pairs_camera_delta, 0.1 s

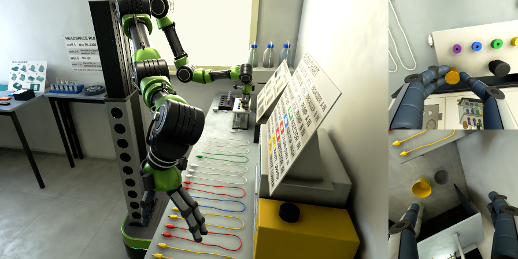R -51 207 541, 16 97 19, 85 -4 -53, 126, tips 0 -75 146, 12 74 147, -12 74 147. L 319 -146 1536, 3 89 46, 43 -43 80, 19, tips 0 19 145, 12 -16 146, -12 -18 146. Base. Camera 757, -3 -88 -47

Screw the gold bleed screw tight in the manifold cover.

R: position x=+0 y=+0 z=+0 | L: position x=+0 y=+0 z=-1 rotation rx=+1.1 ry=+34.2 rz=+17.7 grip=-15 thumb thumb_x=+0 thumb_y=-15 thumb_z=-6 index index_x=+0 index_y=+11 index_z=-4 middle middle_x=+0 middle_y=+13 middle_z=-4 | base forward=+0 left=+0 turn_left=+0.0
